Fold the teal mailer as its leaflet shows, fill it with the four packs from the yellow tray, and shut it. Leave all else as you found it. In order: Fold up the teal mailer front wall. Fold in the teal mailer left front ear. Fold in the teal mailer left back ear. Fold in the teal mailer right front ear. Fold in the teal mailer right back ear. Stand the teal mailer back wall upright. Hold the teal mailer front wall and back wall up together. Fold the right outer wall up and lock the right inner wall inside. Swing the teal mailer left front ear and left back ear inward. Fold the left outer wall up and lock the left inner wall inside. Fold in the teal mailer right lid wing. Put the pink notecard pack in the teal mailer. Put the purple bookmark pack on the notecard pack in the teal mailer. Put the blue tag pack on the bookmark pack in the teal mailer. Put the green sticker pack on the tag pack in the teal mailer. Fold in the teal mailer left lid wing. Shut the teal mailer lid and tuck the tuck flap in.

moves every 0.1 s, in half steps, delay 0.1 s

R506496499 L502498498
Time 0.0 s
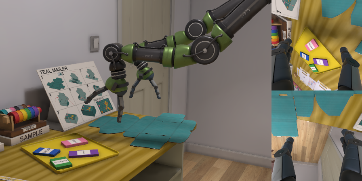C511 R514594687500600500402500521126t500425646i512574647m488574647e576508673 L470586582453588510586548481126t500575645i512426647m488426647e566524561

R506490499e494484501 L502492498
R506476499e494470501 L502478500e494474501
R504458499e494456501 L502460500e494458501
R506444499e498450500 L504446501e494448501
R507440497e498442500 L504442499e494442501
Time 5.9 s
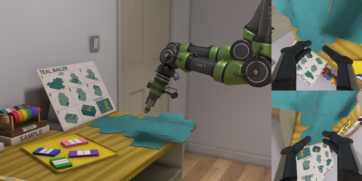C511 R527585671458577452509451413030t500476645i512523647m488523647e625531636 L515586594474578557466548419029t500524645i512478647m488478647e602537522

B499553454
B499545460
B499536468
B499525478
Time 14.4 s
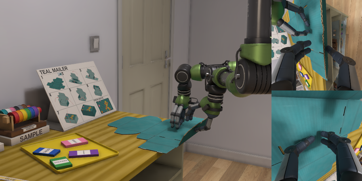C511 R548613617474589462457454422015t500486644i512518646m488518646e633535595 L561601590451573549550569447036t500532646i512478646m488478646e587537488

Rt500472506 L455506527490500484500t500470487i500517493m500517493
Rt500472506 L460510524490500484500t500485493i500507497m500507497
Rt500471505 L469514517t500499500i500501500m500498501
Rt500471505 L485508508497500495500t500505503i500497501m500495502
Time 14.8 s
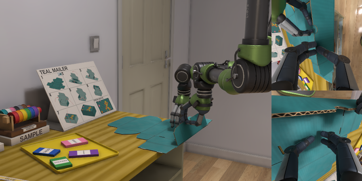C511 R548613617474589462457454422015t500486644i512518646m488518646e633535595 L554601594458579545556561444000t500508638i512491642m488494641e587537496

Rt500470505 L503500494503500505500t500507504i500496502m500494503
Rt500469505 L520492479508500513500t500508504i500495502m500493503
L532490467512502516500t500512506i500491503m500490503
Rt500468505 L531492459510510512500t500512505i500489503m500489503
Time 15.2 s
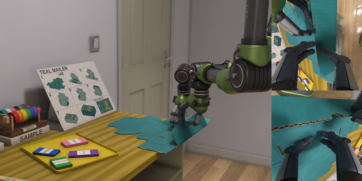C511 R548613616474589462457454422016t500485644i512518646m488518646e633535595 L553601594458579545556562444009t500513640i512487644m488487644e587537495

Rt500468505 L527498450510518502500t500511503i500490502m500490502
L519506444505524493500t500511502i500492501m500492501
Rt500467504 L512512439504528487500t500508501
L498518439503532482500t500508500i500494500m500495500
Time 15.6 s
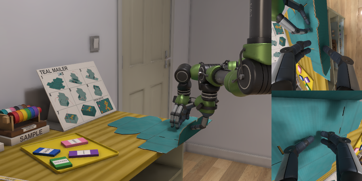C511 R548613616474589462457454422017t500484645i512518646m488518646e633535595 L558600586459575552549566444034t500527645i512476646m488476646e589536484

Rt500466504 L484524440501534480500t500504500i500495500m500495500
L467528442498536477500t500503500i500494500m500494500
L459532442496536477500t500501500
L460528451497534479500
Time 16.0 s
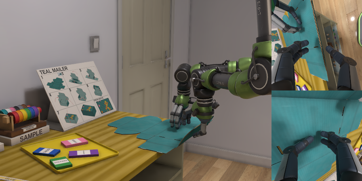C511 R548613616474589462457454422018t500483644i512518646m488518646e633535595 L557604576477578559545562436047t500534646i512470646m488470646e595534478

L468524462497528481500
L480516476
Rt500467504
hold
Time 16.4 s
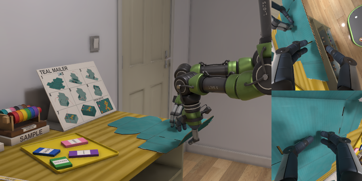C511 R548613616474589462457454422018t500483644i512518646m488518646e633535595 L552608569495580560540557428050t500535646i512467646m488467646e599535483

hold
hold
Rt500466504
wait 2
L497502506
L497502508
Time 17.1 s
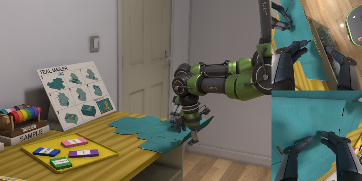C511 R548613616474589462457454422018t500483644i512518646m488518646e633535595 L552608568496580560540556427050t500535646i512467646m488467646e599535483

L497502508
hold
hold
hold
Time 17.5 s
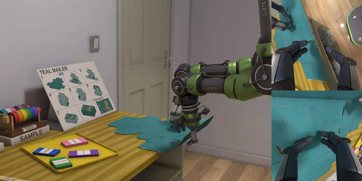C511 R548613616474589462457454422018t500483644i512518646m488518646e633535595 L551609569496580560540556427050t500535646i512467646m488467646e599535484

L488494508502508498500
L477484516505516497500
L461474526509528495500
L454466535513538496500
L453466549517546497500
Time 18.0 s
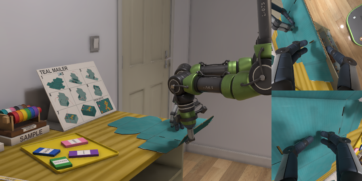C511 R548613616474589462457454422018t500483644i512518646m488518646e633535595 L549607571502579562535557426050t500535646i512467646m488467646e597536487

L464472559521550497500i500503500m500503500
L481482568518552503500t500490498i500506499m500506499
L500492573516550511500t500480495i500514497m500514497
L521504570513546516500t500473491i500518495m500518495
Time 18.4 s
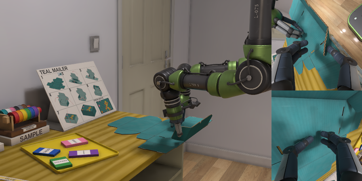C511 R548613616474589462457454422018t500483644i512518646m488518646e633535595 L543602579520572566517564425048t500534646i512470646m488470646e590537496

L538512563511544520500t500485495i500510497m500510497
Rt500466504 L555522550511540522500t500493499i500506500m500506500
L561526537509536522500t500497502i500504501m500504501
L560528520507528517500t500512507i500493504m500493504
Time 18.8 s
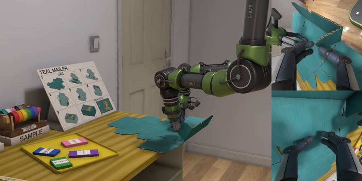C511 R548613616474589462457454422018t500483644i512518646m488518646e633535595 L548603589529570565491570429011t500513639i512484643m488484643e586537499

L551524511506520513500t500516506
L536518504t500516505
L520512501t500511503
L498500498t500507501
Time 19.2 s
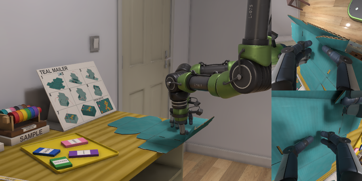C511 R548613616474589462457454422018t500483644i512518646m488518646e633535595 L556607591532570563476571434030t500525646i512479646m488478646e588537497

L479490492500502500500t500504501i500499500
L456478483500502502500t500503500
L438466473503502505500t500504499i500496500m500496500
L431466464505504509500t500503499
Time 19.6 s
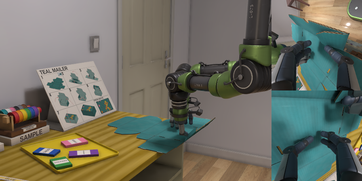C511 R548613616474589462457454422018t500483644i512518646m488518646e633535595 L555606590532570563474571434036t500530647i512477647m488478647e588537496

R506524499 L432470456508506513500i500495500m500495500
R503514492 L428480460511510520500t500498499m500496500
R499504484 L420490466514510523500
R496492477 L406500480518512525500
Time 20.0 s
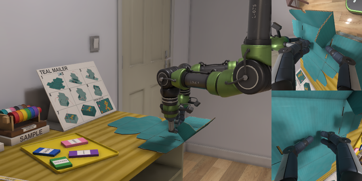C511 R547613616474589462457454422019t500481645i512518646m488518646e633535595 L544601583530570565468572438043t500532646i512472647m488472647e590537495

R492484472 L394508490522512528500t500503500i500495500m500495500
R492478472t500476502 L385514499524514528500m500496500
R494476473500498500500t500484501 L386518503522512528500
R499480480504488503500t500493500 L395522511516510523500
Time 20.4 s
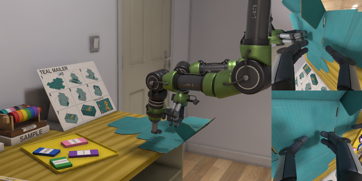C511 R546609612474589462457454422039t500462648i512518646m488518646e633536594 L527601581525566571454573449047t500533646i512469647m488468647e588538498

R502486486511474506500t500496499i500503500m500503500 L412526516512506516500
R510488491519458509500t500504497i500494497m500494497 L434530517
R513492492527444511500t500491497i500507500m500507500 L457532515503500505500
R515492492531436511500t500499498 L476528510
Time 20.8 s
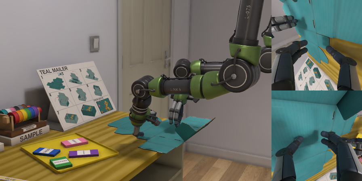C511 R546607609477590463467457416046t500455648i512518646m488518646e636536593 L512605584523562575444571458050t500534646i512467647m488468647e580537504

R519494493533432512500t500508499i500512502m500512502 L491522507
R523496496535426512500t500511500i500507501m500507501
R525502496535422510500t500511500i500506500m500506500
R527508498535416508500t500502499i500501499m500501499 L502502500
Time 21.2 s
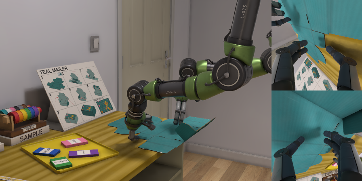C511 R548606609483594472503472404051t500459646i512527647m488527647e642537590 L508609585522562575444571458050t500534646i512467647m488468647e576537506

R528512501536410504500t500504499i500497499m500497499
R530516505538404500500i500499499m500499499
R531518509540404501500t500501500i500504500m500504500
R529524511544412505500i500507501m500507501
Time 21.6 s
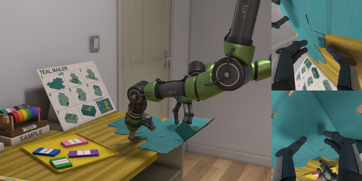C511 R553608609491598485549491414046t500464645i512527646m488527646e651537589 L508609585522562575444571458050t500534646i512467647m488468647e576537506

R529530509546424514500i500506501m500506501
R524530504544448526500
R520526499537470533500i500502500m500502500
R513516496524486526500
